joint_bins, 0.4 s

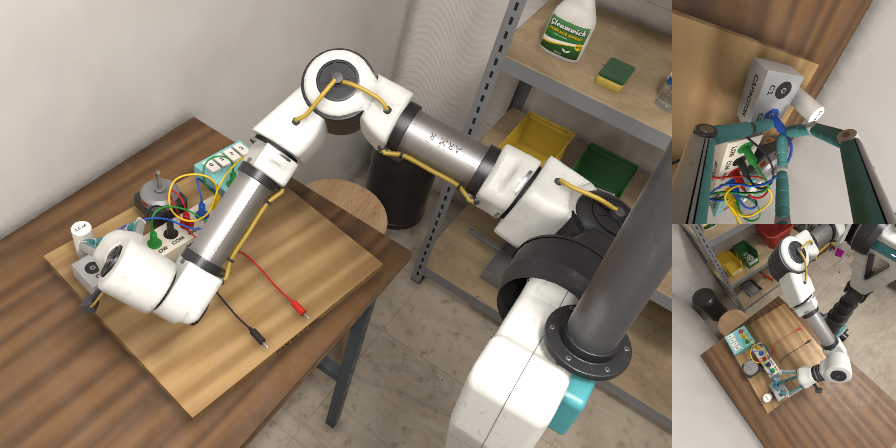R joints 104 -2 -124 95 59 -88 125, 691 50 913, 66 -38 -65, 64 -17 75, 12, tips 0 -22 199, 6 6 197, -7 1 196. Torso joints 318. Camera 64 488 1807, 30 -60 -74, -81 -57 13

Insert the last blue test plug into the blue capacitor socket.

124 134 127 134 118 135 142 23 128 128 128 128 128 128 128 126 128 127
